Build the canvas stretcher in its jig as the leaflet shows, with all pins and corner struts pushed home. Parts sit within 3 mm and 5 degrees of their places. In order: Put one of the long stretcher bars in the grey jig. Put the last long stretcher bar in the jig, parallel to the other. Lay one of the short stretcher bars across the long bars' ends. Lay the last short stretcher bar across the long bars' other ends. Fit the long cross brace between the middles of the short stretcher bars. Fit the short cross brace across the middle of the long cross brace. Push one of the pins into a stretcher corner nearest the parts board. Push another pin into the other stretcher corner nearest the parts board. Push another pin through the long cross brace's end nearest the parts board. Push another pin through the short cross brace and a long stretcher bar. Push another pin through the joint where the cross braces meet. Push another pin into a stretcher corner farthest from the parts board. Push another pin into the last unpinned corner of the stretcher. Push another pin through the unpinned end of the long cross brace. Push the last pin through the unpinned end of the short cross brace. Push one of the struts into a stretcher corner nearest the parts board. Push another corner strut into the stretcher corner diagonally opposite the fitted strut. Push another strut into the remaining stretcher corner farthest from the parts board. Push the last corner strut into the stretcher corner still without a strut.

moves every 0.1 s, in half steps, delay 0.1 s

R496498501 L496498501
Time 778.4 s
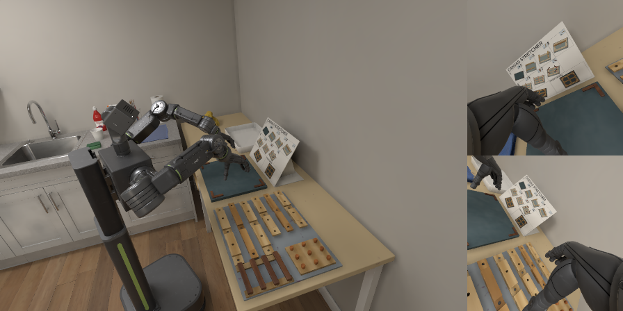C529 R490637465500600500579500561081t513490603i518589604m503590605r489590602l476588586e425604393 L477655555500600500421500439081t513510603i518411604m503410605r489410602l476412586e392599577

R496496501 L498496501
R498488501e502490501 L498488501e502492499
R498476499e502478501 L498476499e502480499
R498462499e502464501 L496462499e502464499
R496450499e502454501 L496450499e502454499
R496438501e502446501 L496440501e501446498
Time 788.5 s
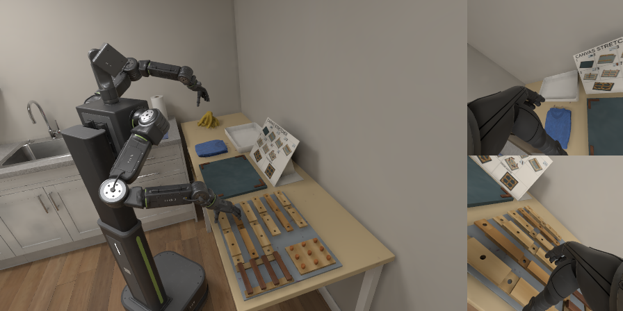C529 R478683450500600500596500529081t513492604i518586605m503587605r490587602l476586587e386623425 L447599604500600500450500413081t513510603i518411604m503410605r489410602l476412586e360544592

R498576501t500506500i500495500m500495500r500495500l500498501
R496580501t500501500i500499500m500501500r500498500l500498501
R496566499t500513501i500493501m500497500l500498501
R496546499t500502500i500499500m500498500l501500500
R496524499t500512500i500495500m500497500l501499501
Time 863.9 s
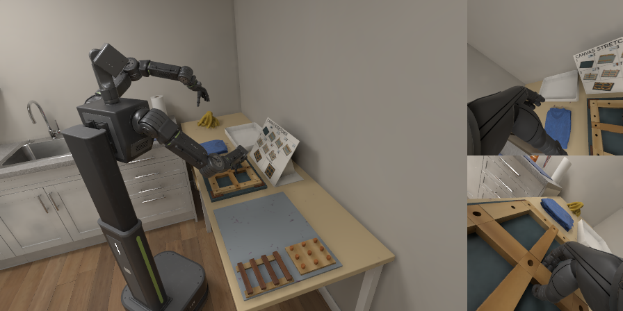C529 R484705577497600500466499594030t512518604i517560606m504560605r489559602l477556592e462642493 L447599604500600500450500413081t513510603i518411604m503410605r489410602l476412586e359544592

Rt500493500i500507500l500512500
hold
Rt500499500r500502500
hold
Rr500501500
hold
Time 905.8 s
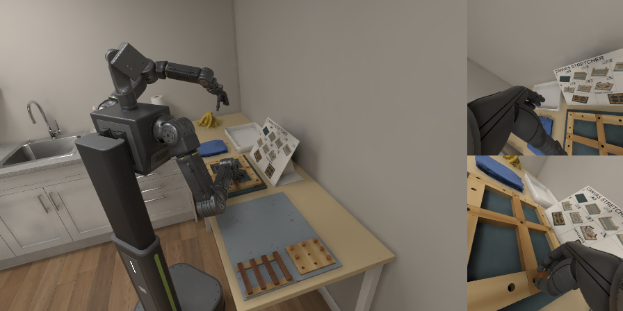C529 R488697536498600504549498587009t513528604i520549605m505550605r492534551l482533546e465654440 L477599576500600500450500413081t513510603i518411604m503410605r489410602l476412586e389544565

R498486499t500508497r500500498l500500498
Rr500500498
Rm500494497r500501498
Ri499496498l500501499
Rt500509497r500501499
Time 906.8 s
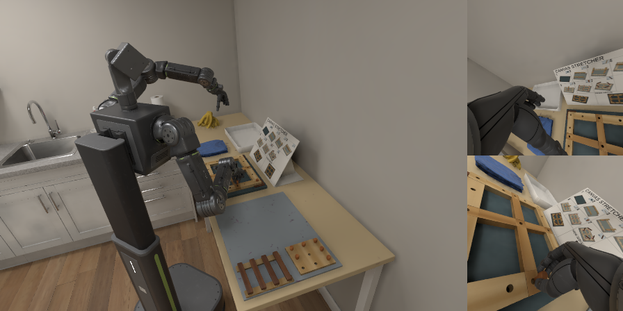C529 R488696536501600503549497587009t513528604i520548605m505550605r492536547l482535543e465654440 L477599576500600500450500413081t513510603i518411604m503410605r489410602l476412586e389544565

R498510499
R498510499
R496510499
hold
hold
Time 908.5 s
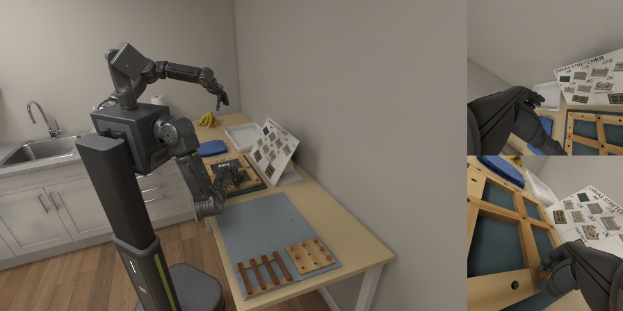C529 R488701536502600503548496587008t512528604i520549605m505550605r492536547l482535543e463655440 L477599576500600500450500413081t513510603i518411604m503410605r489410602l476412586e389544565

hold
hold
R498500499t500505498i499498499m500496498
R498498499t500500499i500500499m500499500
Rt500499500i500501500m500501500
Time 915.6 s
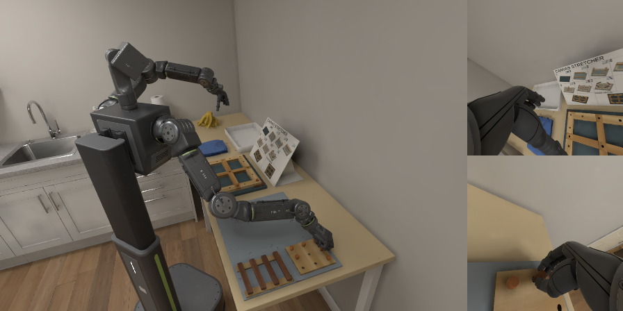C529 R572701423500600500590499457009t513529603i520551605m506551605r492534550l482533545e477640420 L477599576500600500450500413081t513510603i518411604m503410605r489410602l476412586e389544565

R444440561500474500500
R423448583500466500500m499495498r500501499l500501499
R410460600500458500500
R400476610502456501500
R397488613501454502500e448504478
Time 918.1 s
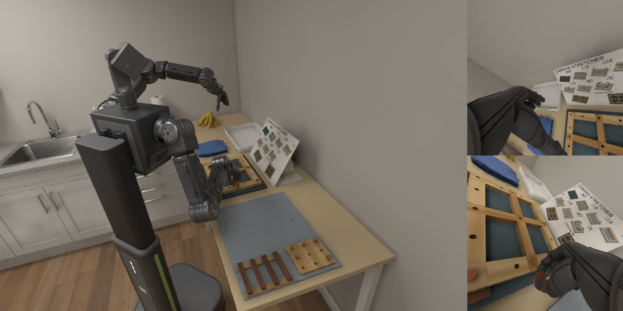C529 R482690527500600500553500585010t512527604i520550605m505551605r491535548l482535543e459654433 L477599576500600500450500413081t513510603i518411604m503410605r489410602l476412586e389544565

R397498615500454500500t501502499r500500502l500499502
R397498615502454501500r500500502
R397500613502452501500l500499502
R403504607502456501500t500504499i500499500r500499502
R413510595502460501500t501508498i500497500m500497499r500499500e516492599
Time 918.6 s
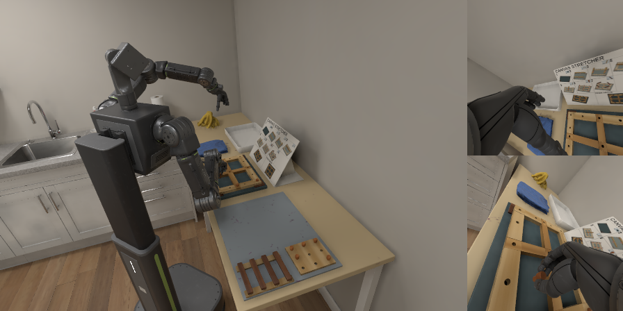C529 R462690550501600500524500597011t513527604i520550605m505551605r491535552l482533547e460658453 L477599576500600500450500413081t513510603i518411604m503410605r489410602l476412586e389544565

R432514576502468501500t501512497i499495499m500495498r500500498l501501498e524488580
R453516553502478501500t501511497e524488559
R472514531499486502500t501508498m499496498r500500498e512492537
Rt500505499i500496499r500501498l500500498
R492502506t500503499i500497499m500497499l500501499
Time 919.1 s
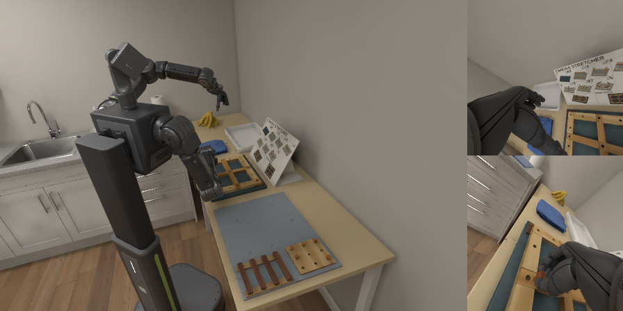C529 R449693565501600500504500600009t513529604i520550605m505551605r491534550l482534546e462656468 L477599576500600500450500413081t513510603i518411604m503410605r489410602l476412586e389544565

Rt500503499i500498499m500499499r500501500
Rt500502499i500499499m500499500r500500501l500500501
Rr500499502l500499502
R499500498502500501500i500499500r500499502
R497508497504500501500t501507499i499497500m500497499
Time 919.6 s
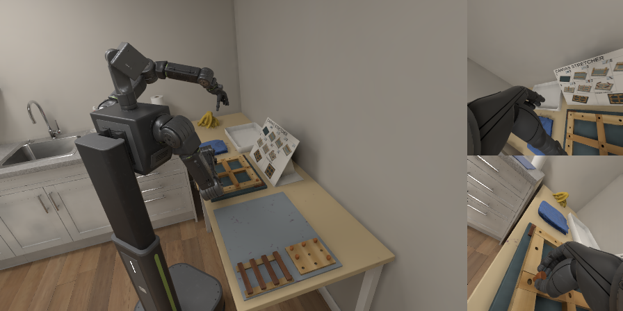C529 R448693566500600500502500600011t513527604i520550605m505551605r492535550l482534545e462656469 L476599576500600500450500413081t513510603i518411604m503410605r489410602l476412586e389544565

R495516494505500504500t501510497i499496499m500496498r500501499l501500499
R495518494505500504500t501508498r500500498l501501498
R497516497t501505499i499497499m500497499r500500498
R499512498t501503499i499498499m500498499r500500499
R498510499t500503499l500500501
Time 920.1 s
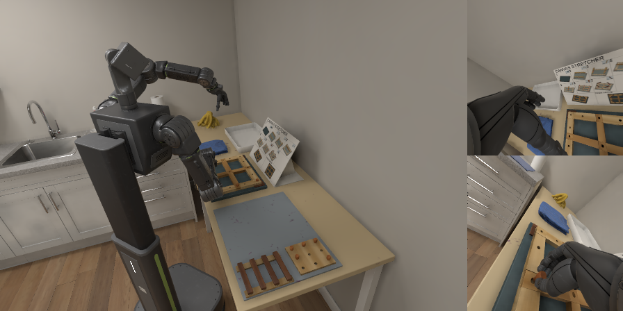C529 R448696565498600502502498600010t513528604i520550605m505551605r492535550l482534545e462657467 L476599576500600500450500413081t513510603i518411604m503410605r489410602l476412586e389544565

R498510499t500502500i500499500m500499500r500500501l500499502
R498508499r500500502
Rt500503499r500500502
Rt500502499r500500502l500500501
Rl500500501
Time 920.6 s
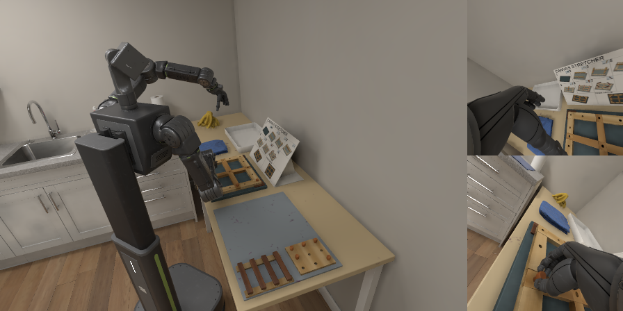C529 R448698565498600502502498600011t513527605i520550606m505551605r492535551l482533546e462657467 L477599576500600500450500413081t513510603i518411604m503410605r489410602l476412586e389544565

Rl500500501
Rt500501500r500500501
Rl501500501
R498502499t500506499i500498499m500498499
R498508499t501511497i499496499m500496498r500500499l500500499
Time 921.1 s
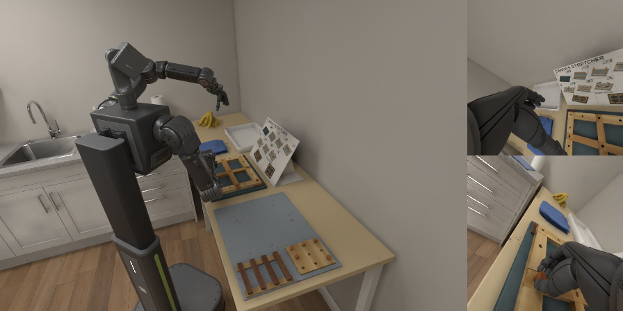C529 R448698565498600502502498600011t513526605i520550605m505551605r492535553l482533548e461657467 L477599576500600500450500413081t513510603i518411604m503410605r489410602l476412586e389544565

R498514499t501513496i499495498m500495498r500500498l500500498
R499518498i499494498
R499516498m500494497r500500498l501501498
Ri499494498r500500498
Rr500500498l500500498
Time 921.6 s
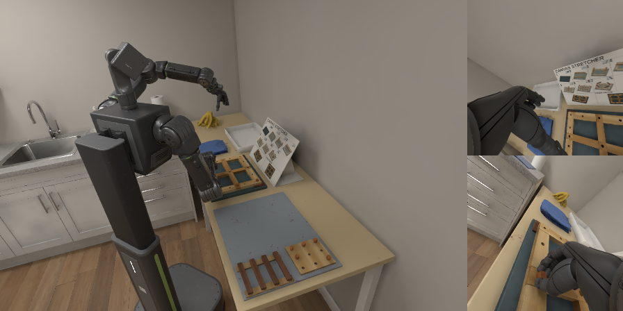C529 R448701565498600502502498600009t513529604i520549605m505550605r492535551l482534546e461657467 L477599576500600500450500413081t513510603i518411604m503410605r489410602l476412586e389544565

hold
Rr500501498l500500498
hold
Rt501509497i499495498m500495498
Rt500503499i500498499m500498499r500499501l500500501
R502500499498500499500t500499500i500501500m500501500
Rt500499500i500501500m500501500
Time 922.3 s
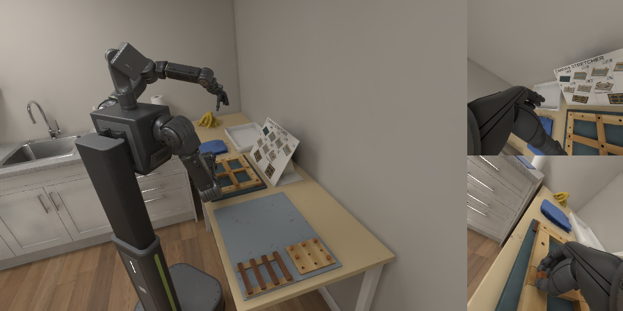C529 R448701565498600502502498600010t513528604i521550605m506551605r492535548l482534544e461657467 L477599576500600500450500413081t513510603i518411604m503410605r489410602l476412586e389544565

R502498499t500498500i500502500m500502500
R501490498t500497500i500502500m500502500
R499482498t499493500i500506500m500506500r500500501l500499501
R501470496500502500500t499489500i499511500m500510500r500499502l500500502
R506462487500504500500r500498503l500500503
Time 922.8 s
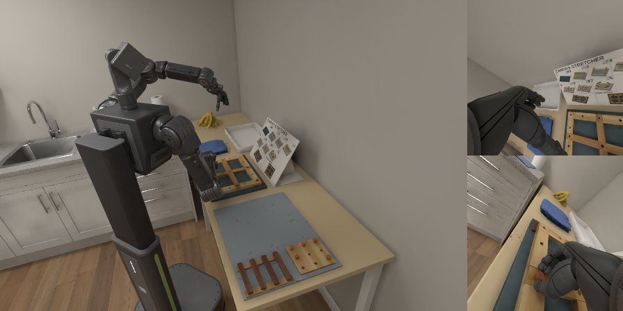C529 R448699565498600502502498600020t513523604i521555605m506557605r492534550l482533545e462657467 L477599576500600500450500413081t513510603i518411604m503410605r489410602l476412586e389544565

R525460466500512500500l500500502
R544464442500522500500r500500502
R567476416500532500500l500500501
R582486399498538499500r500500501
R589496389498542499500r500501503l501499503
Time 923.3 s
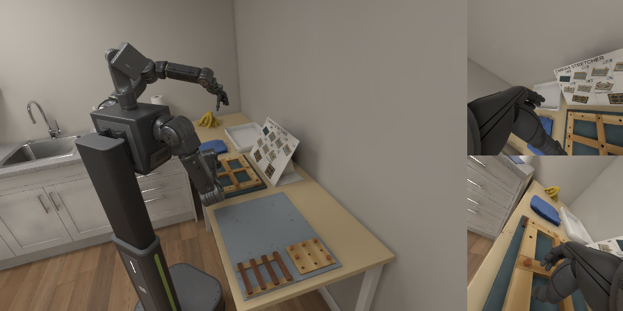C529 R454693558498600502512498599035t512516604i520563605m506563605r492533553l482534547e463657460 L476599576500600500450500414081t513510603i518411604m503410605r489410602l476412586e389544565

R594498386498544499500
R593500386498546499500r500500501l500500501
R594500386499546498500r499500500
R595500384499544498500
R595500384499544498500l500500501
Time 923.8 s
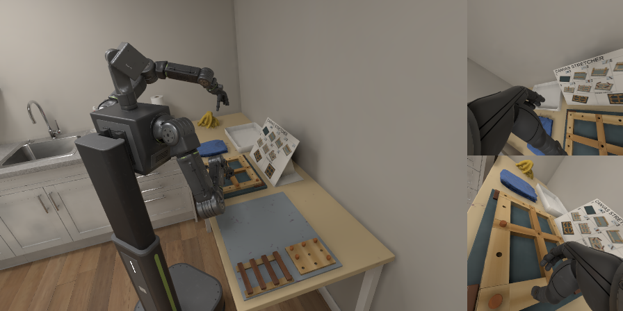C529 R475693533498600502544499590035t512516604i520563605m506563605r492533555l482533549e465654438 L477599576500600500450500413081t513510603i518411604m503410605r489410602l476412586e389544565

R593500384498544499500
R593500384498546499500
R593500384498546499500
R593500384496546499500
R595498384497544497500e491462439
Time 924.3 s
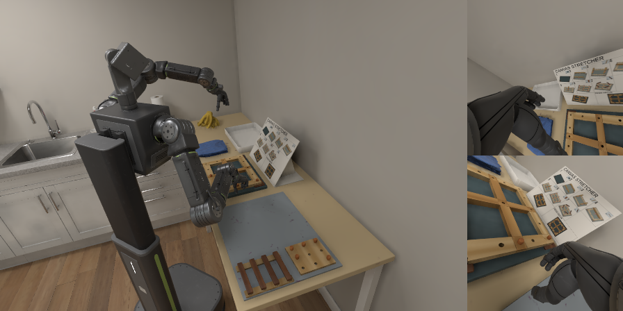C529 R492693512498600502567500574035t512515604i520563605m506563605r491533555l482533550e463646420 L477599576500600500450500413081t513510603i518411604m503410605r489410602l476412586e389544565

R595498384497544497500e491464445
R595498384499546498500e490466451
R593500384498546499500
R593500384498546499500
R593500384498546499500
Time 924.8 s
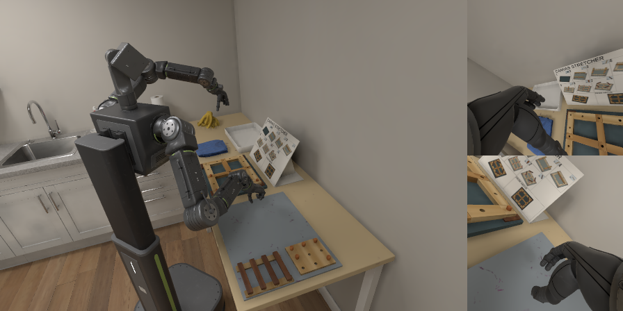C529 R511692490499600502586500551035t512515604i520563605m506563605r491533555l482533550e461639408 L477599576500600500450500413081t513510603i518411604m503410605r489410602l476412586e389544565

R593498384499546498500
R594498382499546498500
R594498382499546498500e505486489
R594500382498546499500
R594500382498544499500
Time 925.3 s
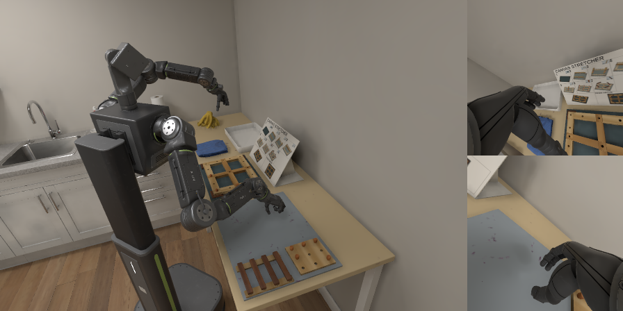C529 R532693464499600501598501519035t512515604i520563605m506563605r491533555l482533550e459635404 L477599576500600500450500413081t513510603i518411604m503410605r489410602l476412586e389544565

R595500384499544498500
R593498384499546498500
R593498384499546498500
R593498384498546499500e544496515
R593498384498546499500e553492518
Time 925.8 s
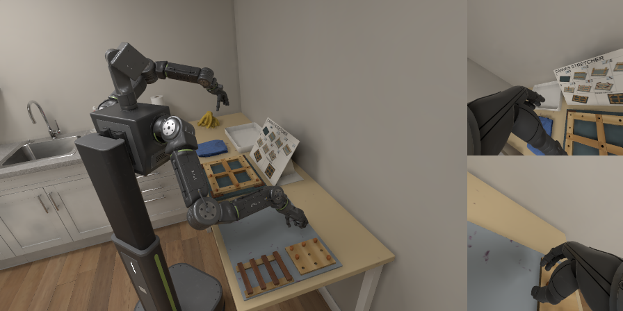C529 R552693441499600501599501488035t512515604i520563605m506563605r491533555l482533550e464634404 L477599576500600500450500414081t513510603i518411604m503410605r489410602l476412586e389544565

R593502384498546499500e562492525
R590506387497544497500e566492532
R580514399499540498500
R567516414499534498500
R549518435499526498500
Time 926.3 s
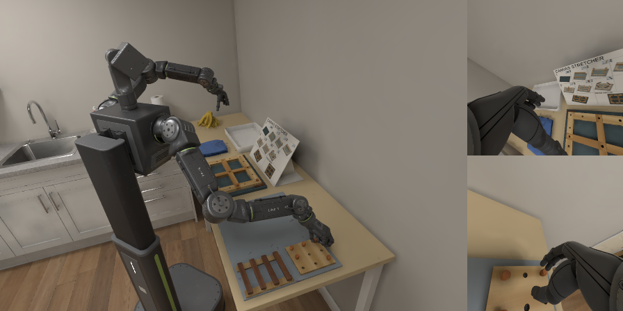C529 R570694420499600501592501460035t512515604i520563605m506563605r491533555l482533550e476632409 L477599576500600500450500414081t513510603i518411604m503410605r489410602l476412586e389544565

R530516455498518499500
R514510475
R504504487
R499500496499502498500
R499498498
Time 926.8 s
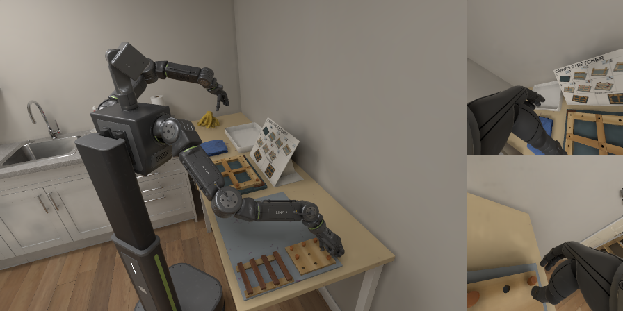C529 R575697412499600501587501451035t512515604i520563605m506563605r491533555l482533550e482632414 L477599576500600500450500414081t513510603i518411604m503410605r489410602l476412586e389544565

hold
hold
R498516501t500505500i500495500m500495500
R496532501498500499500t500511500i500489500m500489500
R496540501t500509500i500491500m500491500
R496536501t501504499i500498499m499498499l501500499
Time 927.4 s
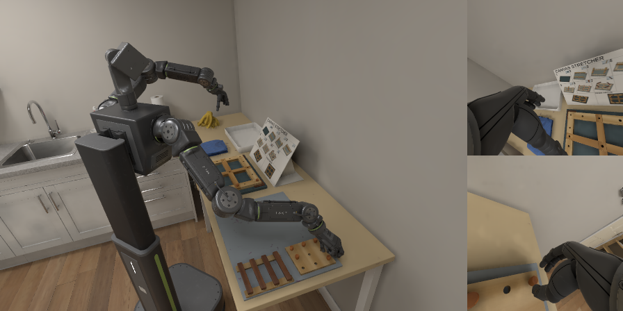C529 R576699412500600500587500451025t512520604i520558605m506558605r491533555l482533550e483632415 L477599576500600500450500413081t513510603i518411604m503410605r489410602l476412586e389544565

R496524501t500499500i500498500m500498500l501500500
Rt500502500i500497500m500497500
Rt500502501
Rt500503500i500498500
Rt500503499i500498499m500498499
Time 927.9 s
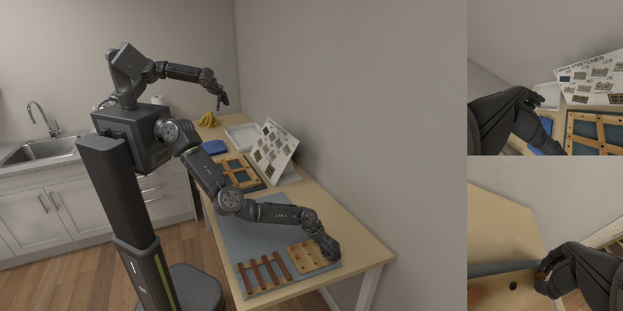C529 R575704412500600500587499451014t513525604i520552605m505552605r491533555l482533550e484634418 L477599576500600500450500414081t513510603i518411604m503410605r489410602l476412586e389544565

Rt501508498i500496499m500495499r500501498l500500498
Rt501511497i499494499m499494498r500500497
Ri499495499
Ri499495498m500494498r500500498l501500498
Rt500508497i499495498r500500498
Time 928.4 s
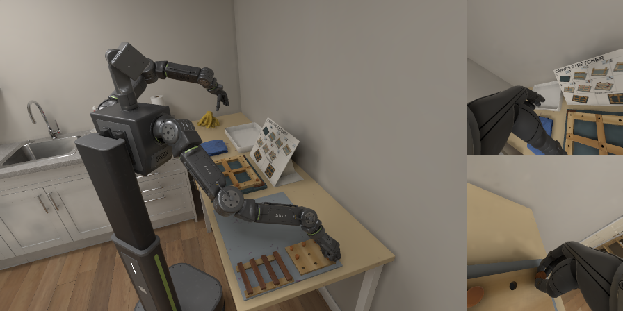C529 R575705413500600500587499451009t513528604i520550605m505550605r491533553l482533548e484634418 L477599576500600500450500413081t513510603i518411604m503410605r489410602l476412586e389544565

Rt500507498i499496499m500496499r500500498l501500498
Rt500506499i500497500m500497499r500500498l500500498
Rt500505499i500498500r500501498
R496498499t500504499l500501499
Rt500503499i499499499m500498499
